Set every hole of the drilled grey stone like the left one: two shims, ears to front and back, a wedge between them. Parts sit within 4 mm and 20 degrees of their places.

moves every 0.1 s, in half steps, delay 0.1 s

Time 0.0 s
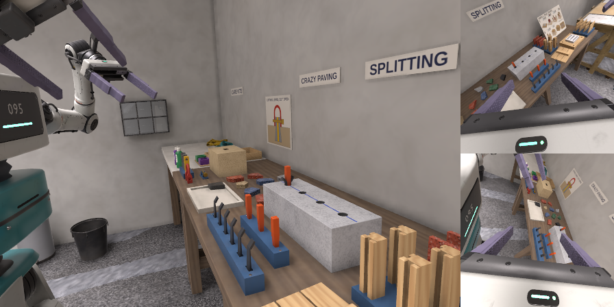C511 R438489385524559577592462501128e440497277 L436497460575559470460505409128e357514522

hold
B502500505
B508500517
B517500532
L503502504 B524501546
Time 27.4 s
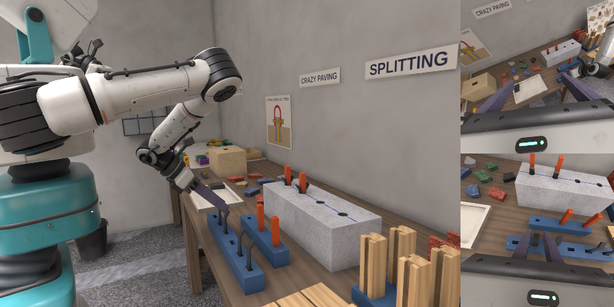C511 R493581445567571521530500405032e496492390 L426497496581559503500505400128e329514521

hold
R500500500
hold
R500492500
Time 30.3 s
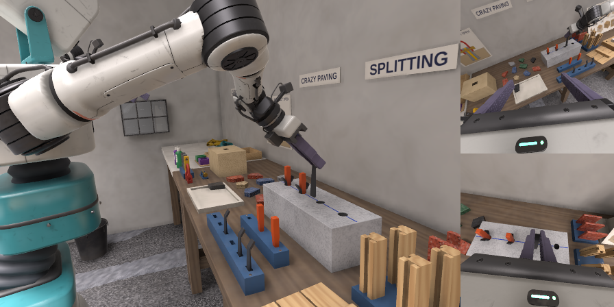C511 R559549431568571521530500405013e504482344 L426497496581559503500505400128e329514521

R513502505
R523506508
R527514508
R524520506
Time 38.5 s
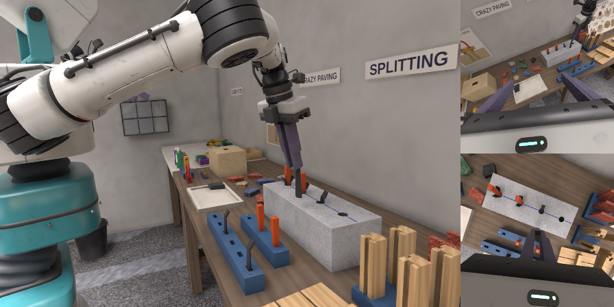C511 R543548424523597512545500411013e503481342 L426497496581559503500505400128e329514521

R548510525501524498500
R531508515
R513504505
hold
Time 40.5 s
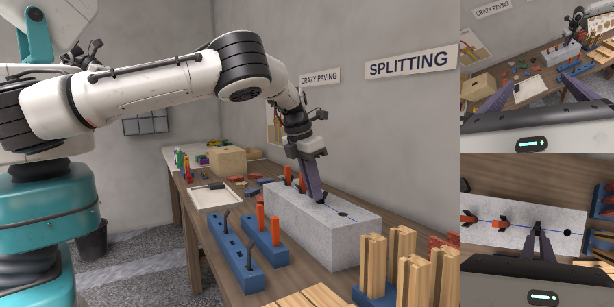C511 R556572429525597508531500405013e506492358 L426497496581559503500505400128e329514521

hold
R500500500500500500519
hold
hold
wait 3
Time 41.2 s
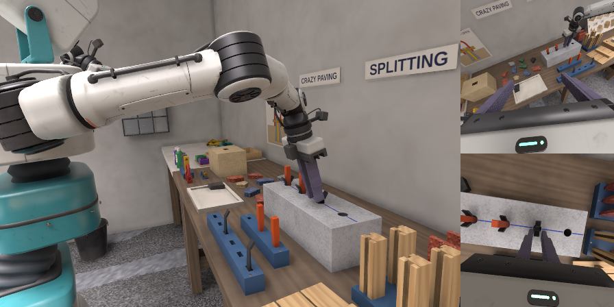C511 R556573429525596508531500405031e506493358 L426497496581559503500505400128e329514521

R498498499
R495490497
R486480497
R463468496501500494500
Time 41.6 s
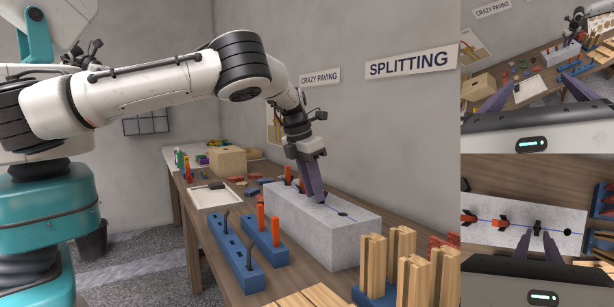C511 R556572429525596508531500405032e506492357 L426497496581559503500505400128e329514521

R443464496503500486500
R426476498507502474500
R414492502511502465500
R409506504512500461500
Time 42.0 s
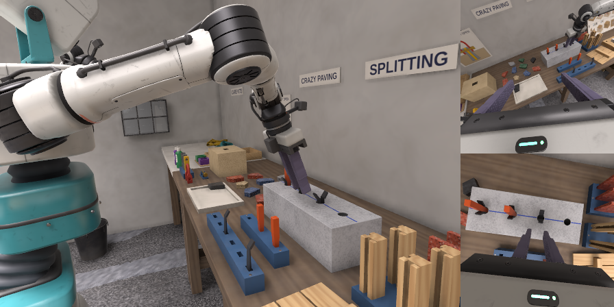C511 R544565429536593511530499405032e505485349 L426497496581559503500505400128e329514521

R410516505511500463500
R422530505511500465500
R438544504509500471500
R462550506507500483500e505532553
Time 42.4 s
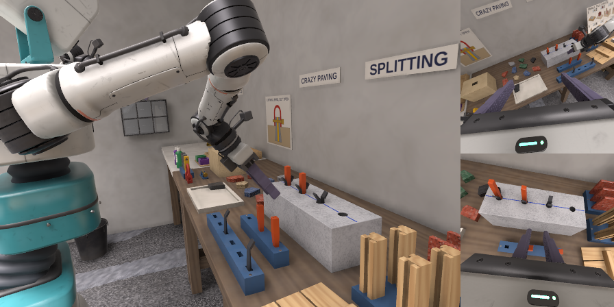C511 R526568430562576519530499405032e505485352 L426497496581559503500505400128e329514521

R485550503504500493500e503528536
R496542500
R500532500
R502516501
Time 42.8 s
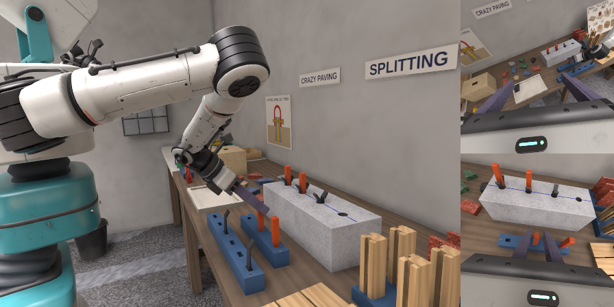C511 R520579430568570521530500405032e506491360 L426498496581559503500505400128e329514521

hold
hold
R500500500499500502477
hold
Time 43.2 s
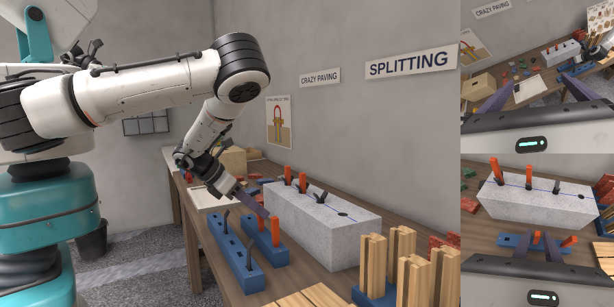C511 R520581430568571521530500405032e506493361 L426497496581559503500505400128e329514521

R500500500500500500500
hold
hold
hold
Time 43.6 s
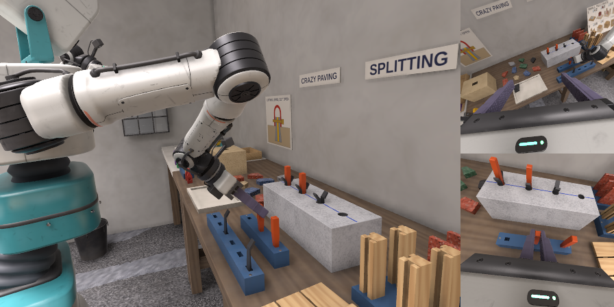C511 R520581430567571521530500405013e506493361 L426497496581559503500505400128e329514521

hold
R500490500500500500495
R500478500
R500458500
R500440500
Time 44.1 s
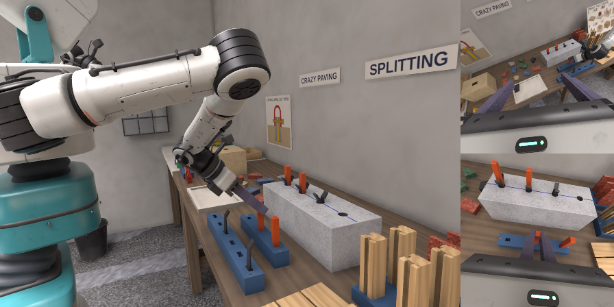C511 R520578430567571521530500405013e506491360 L426497496581559503500505400128e329514521

R504432500e491456479
R511428501e488456480
R519414504e486454472
R528400504e484448459
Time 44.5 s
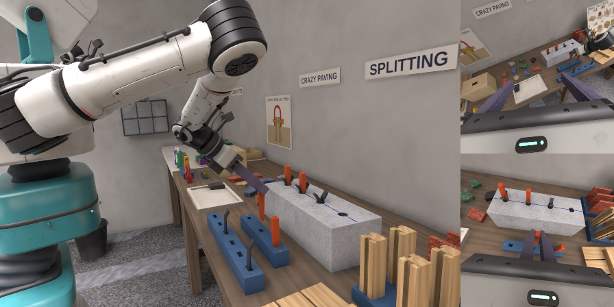C511 R522562430567571521530500405013e504483355 L426497496581559503500505400128e329514521

R551404503e484458455
R578420504e489478457
R599452503e497496464
R613482499e504512477
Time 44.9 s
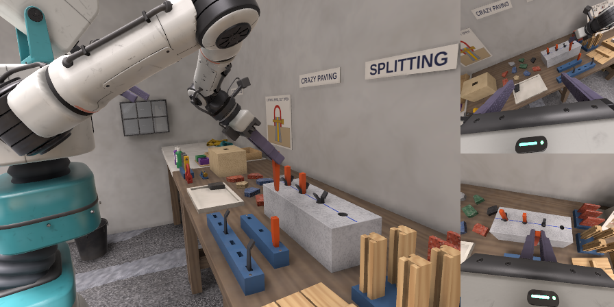C511 R535543431567571521530500405013e501475346 L426497496581559503500505400128e329514521

R607502498501500498500e508520490
R591510500e507520499
R564510504e506516506
R538510505e505510507
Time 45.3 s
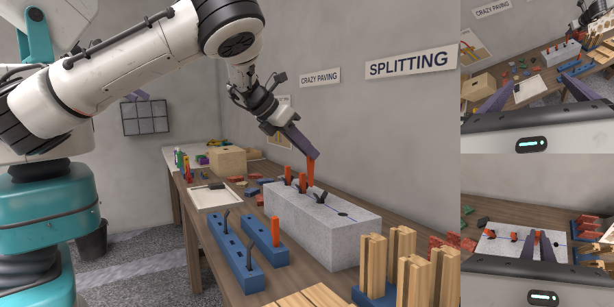C511 R557543431567571521530500405013e502478344 L426498496581559503500505400128e329514521

R519506504
hold
hold
hold
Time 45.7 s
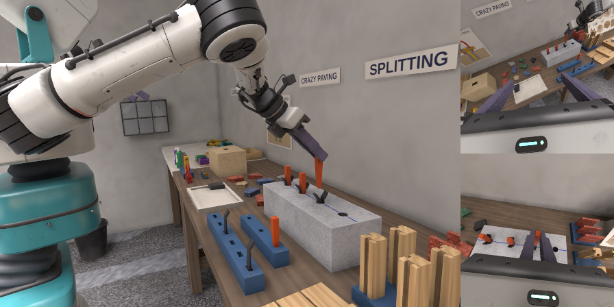C511 R561545431567571521530500405013e503479345 L426497496581559503500505400128e329514521

hold
hold
R504512500
R506526501
R506538501
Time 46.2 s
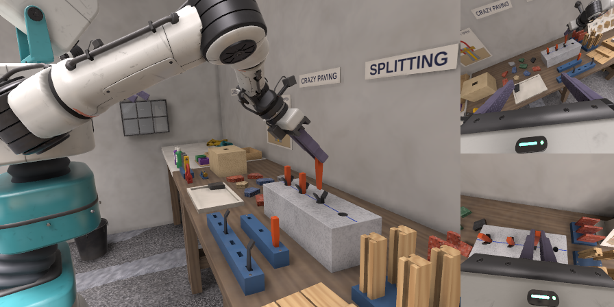C511 R561547431567571521530500405013e503480345 L426497496581559503500505400128e329514521

R502548501
R500556500
R500558500e506522510
R500550500e505518512
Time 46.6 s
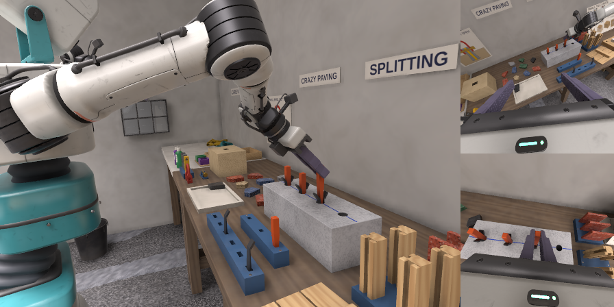C511 R562558432567571521530500405013e505485347 L426497496581559503500505400128e329514521

R498540499e505518507
R498530499e503514502
R500522500e503510504
R500512500
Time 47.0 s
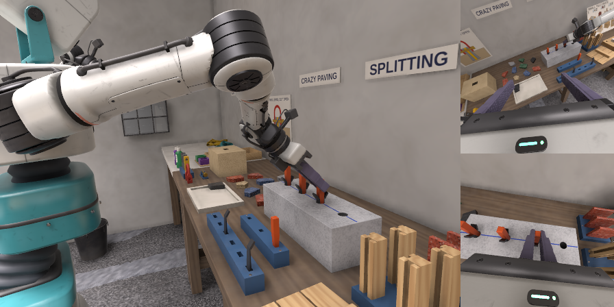C511 R562566432568571521530500405013e506489349 L426497496581559503500505400128e329514521

hold
R498502499
hold
R498502499500500500519
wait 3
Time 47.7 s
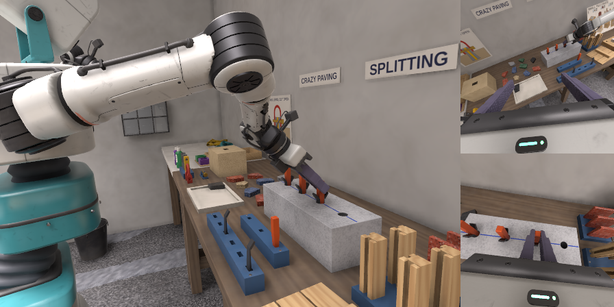C511 R562567432567571521530500405013e506489349 L426497496581559503500505400128e329514521

hold
hold
R500498500
R492492498
R478486495
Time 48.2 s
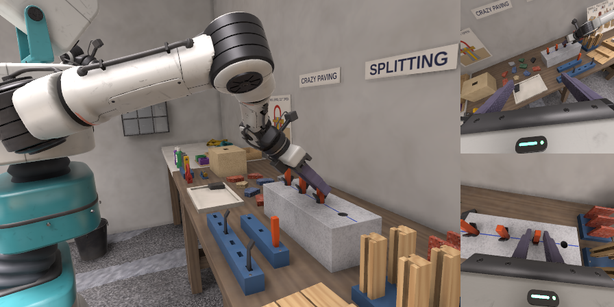C511 R562567432567571521530500405032e506489349 L426497496581559503500505400128e329514521

R452478492
R426476489
R403490494e496482500
R386506499e497486517
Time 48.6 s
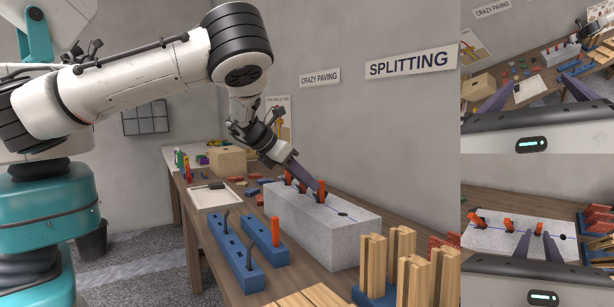C511 R551563430567571522530500405032e505487345 L426497496581559503500505400128e329514521

R380514502e499494534
R379514504e501498548
R379516504e499502564
R380520502e497510576
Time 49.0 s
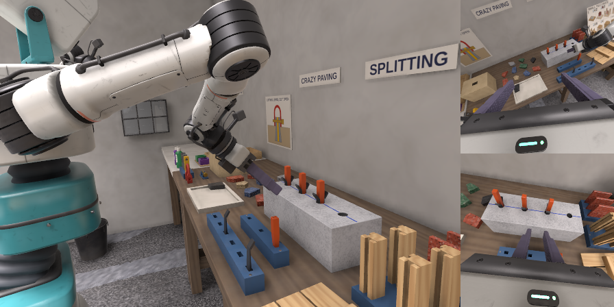C511 R526565430568570522530500405032e505485352 L426497496581559503500505400128e329514521

R391530503e494518581
R408542501
R440550501497500501500
R470550501
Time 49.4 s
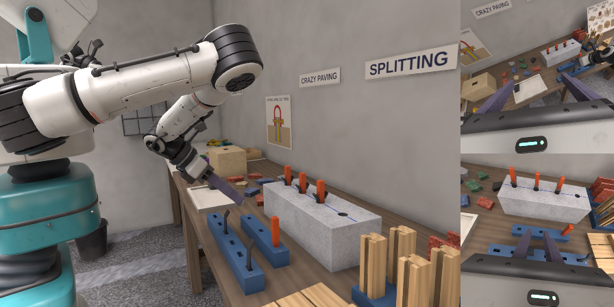C511 R502571431568570522530500405032e504489369 L426498496581559503500505400128e329514521

R488542500
R498528499
R500514500
hold
